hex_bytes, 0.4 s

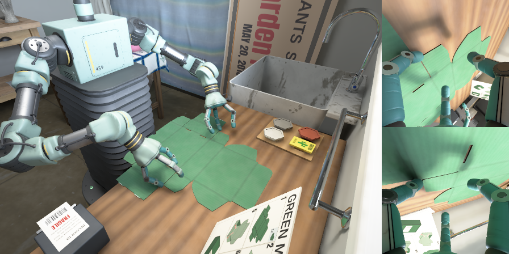R -65 548 481, 64 76 -9, 72 -56 42, 86, tips 0 -51 147, 44 25 147, -44 25 147. L 128 547 725, 25 76 -59, 86 -46 -23, 86, tips 0 51 147, 45 -25 146, -44 -25 146. Base. Camera 1362, 0 60 80, 100 0 0

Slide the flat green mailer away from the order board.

8127FD7F48008008006338008007F18008008008008008008037EE7FB8008008006408008008007F57F280A800800800800800800
